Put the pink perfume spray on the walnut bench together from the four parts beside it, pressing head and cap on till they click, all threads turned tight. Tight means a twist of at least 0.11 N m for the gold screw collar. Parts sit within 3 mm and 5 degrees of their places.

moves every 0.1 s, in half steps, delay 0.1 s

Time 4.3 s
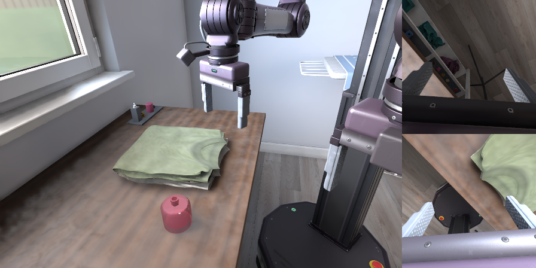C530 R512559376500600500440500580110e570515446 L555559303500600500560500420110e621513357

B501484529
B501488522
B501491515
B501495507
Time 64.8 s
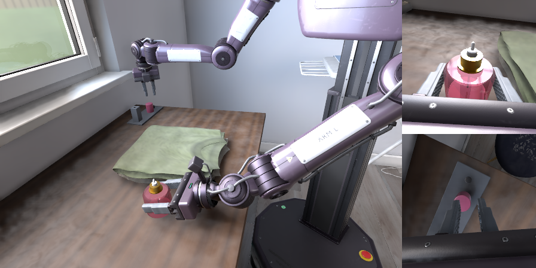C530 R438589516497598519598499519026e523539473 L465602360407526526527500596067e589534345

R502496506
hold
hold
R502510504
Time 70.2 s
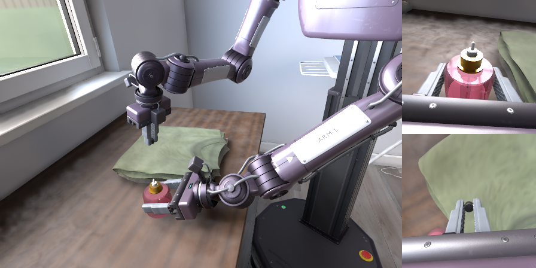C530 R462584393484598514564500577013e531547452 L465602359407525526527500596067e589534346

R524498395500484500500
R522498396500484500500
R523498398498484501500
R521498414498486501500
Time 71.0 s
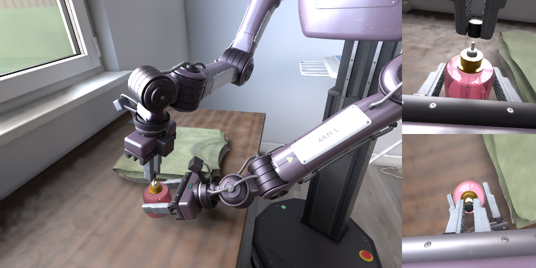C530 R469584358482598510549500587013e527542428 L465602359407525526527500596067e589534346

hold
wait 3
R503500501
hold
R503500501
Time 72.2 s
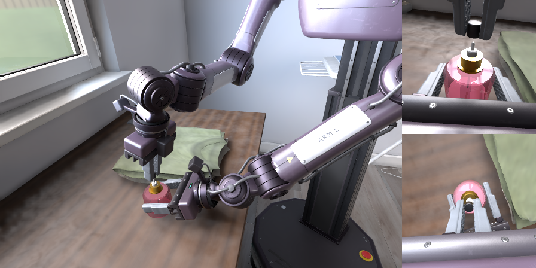C530 R469585358482598510549500587013e527542428 L465602359407525526527500596067e589534346

R501508502
R500506500
R503504501
hold
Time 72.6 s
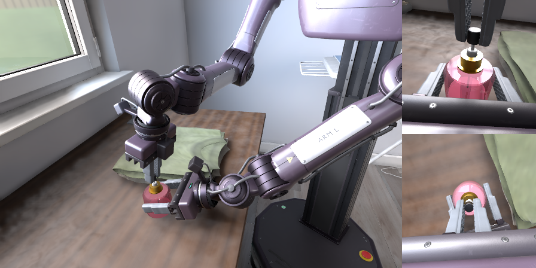C530 R468586359482598510549500587013e527542428 L465602359407525526527500596067e589534346

R503502501
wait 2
R503506501
R503510501
R503512501
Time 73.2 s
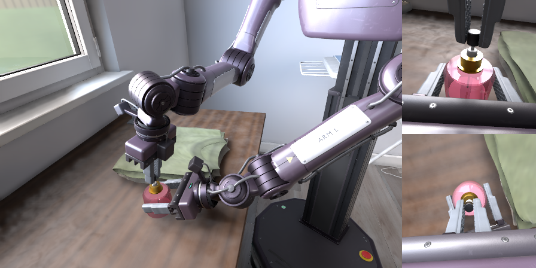C530 R468587358482598510549500587013e527542428 L465602359407525526527500596067e589534346

R503512501
R503506501
R503498501
hold
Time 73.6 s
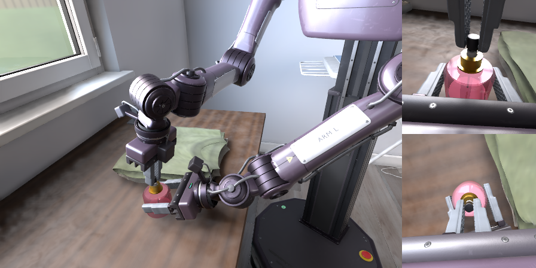C530 R468588358482598510549500587013e528542427 L465602359407525526527500596067e589534346

hold
hold
R503494501
hold
R504494500
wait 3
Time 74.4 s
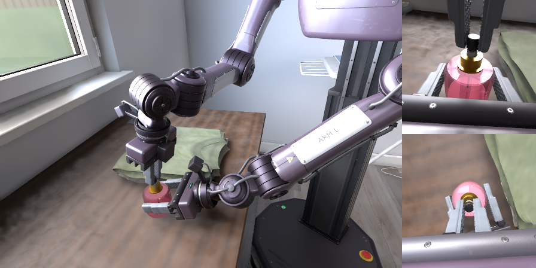C530 R468588359482598510549500587013e528542428 L465601360407525526527500596067e589534345

R503494501500500500513
hold
hold
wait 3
R504492498
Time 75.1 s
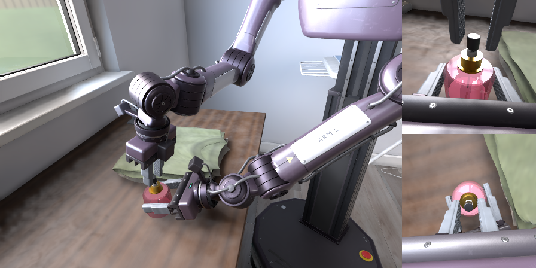C530 R468587359482598510549500587026e528542428 L465602359407525526527500596067e589534346

R506480498
R506468508500500500522
R503462527
R496470554501504502500
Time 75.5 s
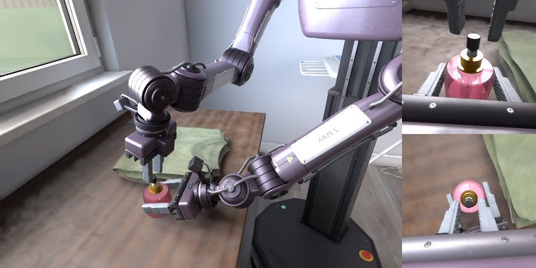C530 R469583359482598510549500587026e527542429 L465602359407525526527500596067e589534346

R489486583501506502500
R483500600500506500500
R479504606500506500500
R480506608503506501500
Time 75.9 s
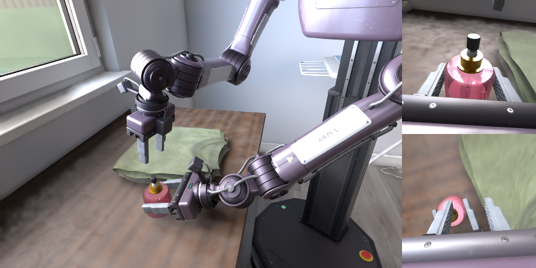C530 R466580375482598511552501585048e527545441 L465602359407525526527500596067e589534346

R480506608503506501500
R479506606502506499500
R479504606501506502500
R480504608501506502500
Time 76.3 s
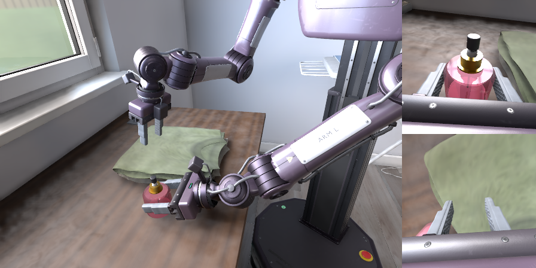C530 R461581399482598512556500583048e532548455 L465602359407525526527500596067e589534346

R480504608503506501500
R479506606503508501500
R481506605
R481504605501506502500
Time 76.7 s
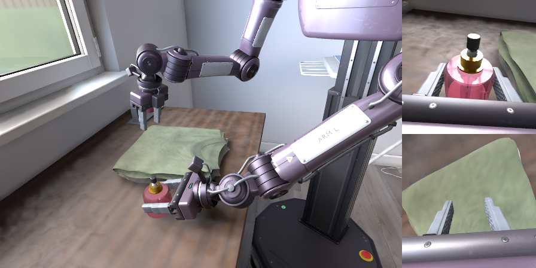C530 R456583423482597513560500580048e539549463 L465602359407525526527500596067e589534346

R479504606501508502500
R479504606503508501500
R481506605503506501500
R479504606503506501500
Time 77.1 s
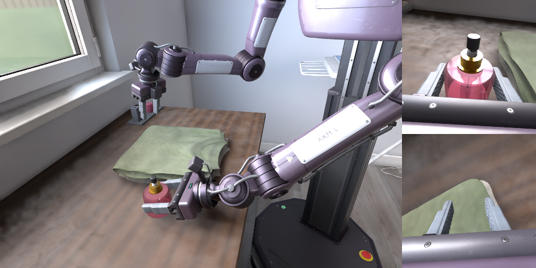C530 R451584447482597514564500577048e544550465 L465602359407525526527500596067e589534346

R479504606503506501500
R479504606501506502500
R481504605501506502500
R481502605501506502500
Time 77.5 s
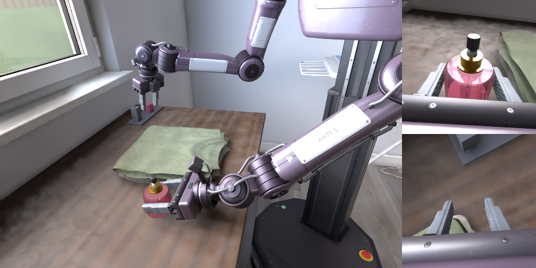C530 R445586471482597516567500574048e543550464 L465602359407526526527500596067e589534346

R480502608503506501500
R479502606503506501500
R479504602501506502500
R483502585501506502500
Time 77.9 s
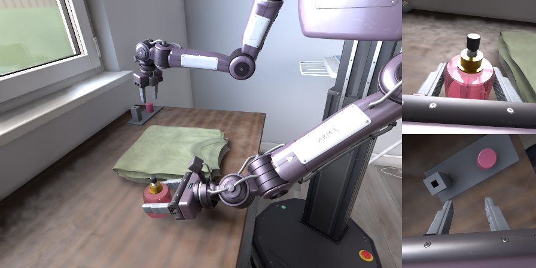C530 R440587495483597517570500571048e537548465 L465602360407525526527500596067e589534345

R490500558
R497498534503502501500
R501496513
hold
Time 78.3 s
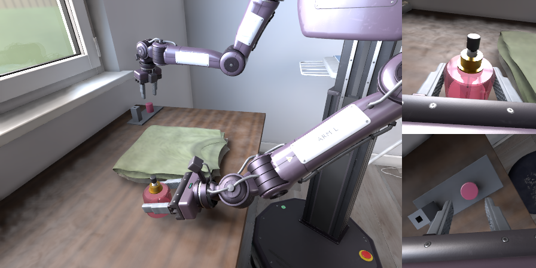C530 R437588509483597518572500569048e531545467 L465602360407525526527500596067e589534345

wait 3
R502498499
hold
R502498499
hold
hold
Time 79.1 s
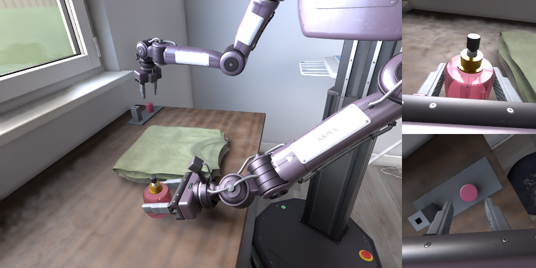C530 R437588509483597519572500569048e531545467 L465602360407525526527500596067e589534346

R502510499
R499524503
R497542508498502501500
R494554511
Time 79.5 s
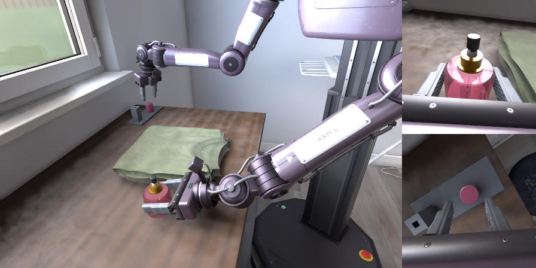C530 R436592510483597518573500569048e531545467 L465602359407525526527500596067e589534346

R493550509500500500500
R494536507
R500524504
R501512502
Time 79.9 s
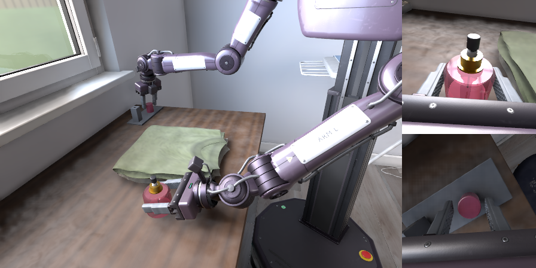C530 R435603511483597518573500569048e527544466 L465602359407525526527500596067e589534345

R501504502
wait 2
R504496498
hold
R504498498500500500460
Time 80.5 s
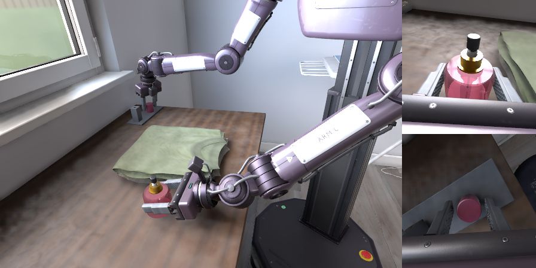C530 R434604512483597518573500569048e527543466 L465602359407525526527500596067e589534345

R502498499500500500460
R503498501500500500460
R503496501
R504496498500500500460
R502496499500500500466
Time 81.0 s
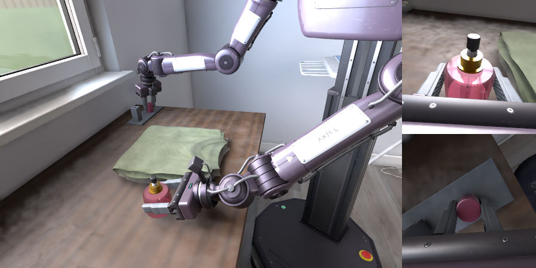C530 R434604512483597518573500569033e527543466 L465602359407525526527500596067e589534345

hold
R503488501
R504476500
R504452498
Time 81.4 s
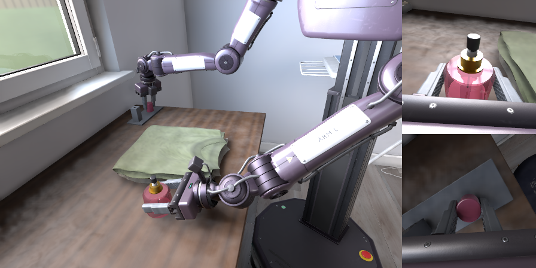C530 R434603512483597518573500569033e527543466 L465602359407525526527500596067e589534345

R502430499
R502414499
R505410496
R509424475500496500500
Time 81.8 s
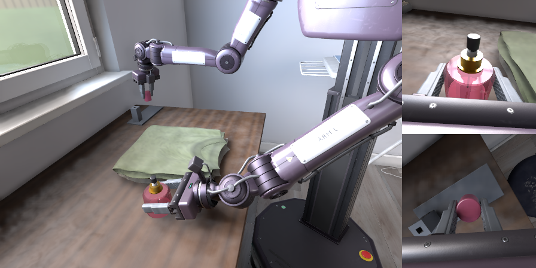C530 R434587512483597518573500569033e528543468 L465602360407525526527500596067e589534346

R514446449500490500500
R520472423500486500500
R523490404500482500500
R526500394500480500500
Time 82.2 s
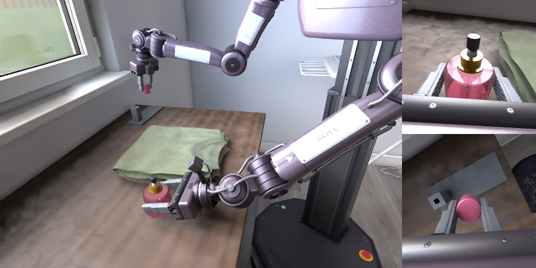C530 R437578498481597517567500574033e532545468 L465602360407525526527500596067e589534346

R526500394497480499500
R525498392497480499500
R525498392500480500500
R526500394500480500500
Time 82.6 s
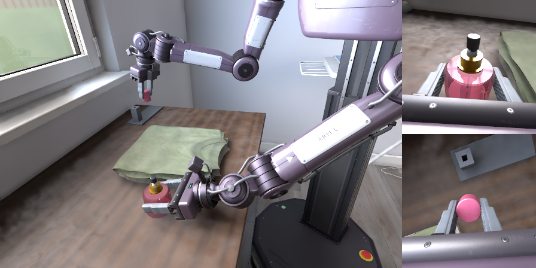C530 R442578474479597514554500584033e540549463 L465602359407525526527500596067e589534346

R526500394498480501500
R525498392498480501500
R526498394500480500500e509504485
R527498393500480500500
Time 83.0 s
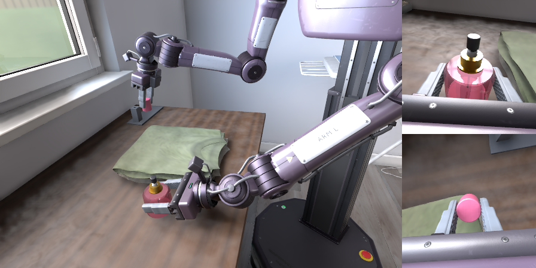C530 R447578451477597511541500591033e545551462 L465602359407525526527500596067e589534346

R527498392498480501500
R525498392497480499500
R525498392499480498500
R526498394500480500500
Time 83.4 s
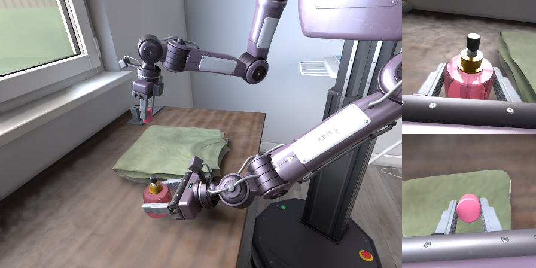C530 R453578427476597507527500596033e545551459 L465602359407525526527500596067e589534346

R526498394498480501500
R526498394498480501500
R527498392500480500500
R527498392500480500500
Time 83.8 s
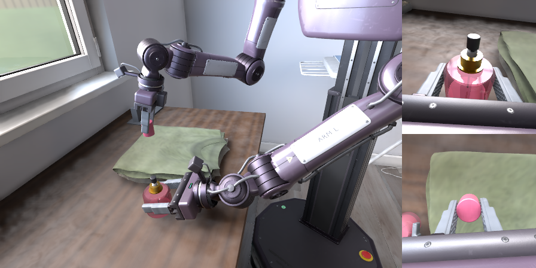C530 R458578403475597503512500599033e541551455 L465602359407525526527500596067e589534346

R527498393498480501500
R527498393498480501500
R526496394498480501500
R524496395498480501500
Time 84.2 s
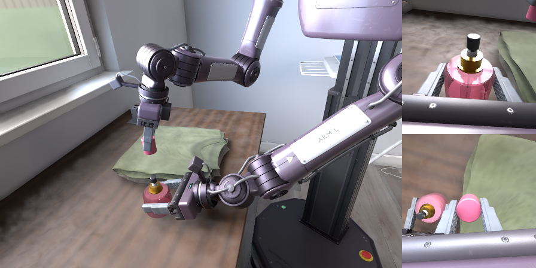C530 R463578379475597500496500600033e536549446 L465602359407525526527500596067e589534346

R524498401500482500500
R521498424500486500500
R514498451498490501500
R510498476497494499500
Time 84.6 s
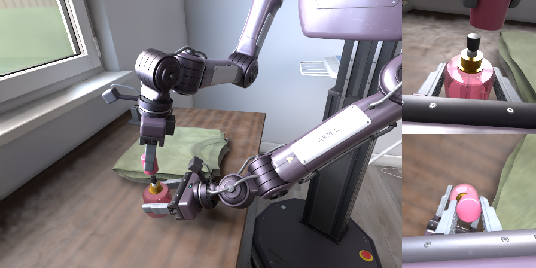C530 R468578360475597497484499599033e532546435 L465602359407525526527500596067e589534346

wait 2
R503498501
hold
R503500501
R503508501
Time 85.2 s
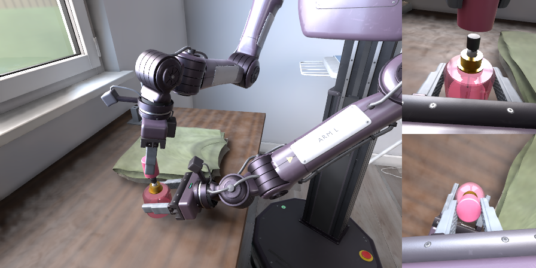C530 R468578358476597495483500598033e532546433 L465602359407525526527500596067e589534346

R503518501
R504526500
R504528498
R502524499
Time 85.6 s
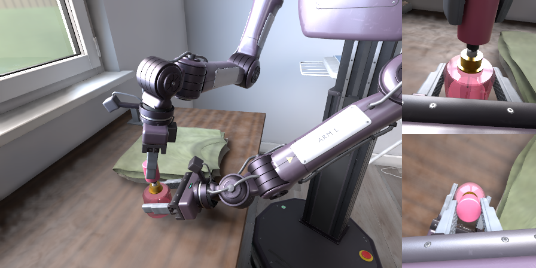C530 R468582358476597495483500598033e533546434 L465602359407525526527500596067e589534346

R503516501
R503510501
hold
R502500499
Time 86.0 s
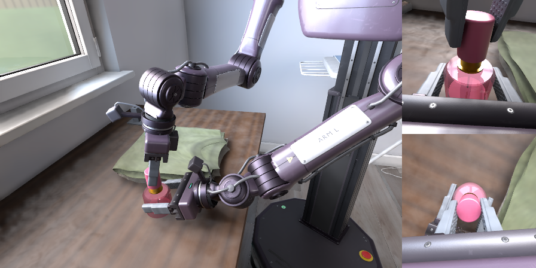C530 R468587358476597495483500598033e534547434 L465602359407525526527500596067e589534346

hold
hold
R503504501
R503512501
R503516501
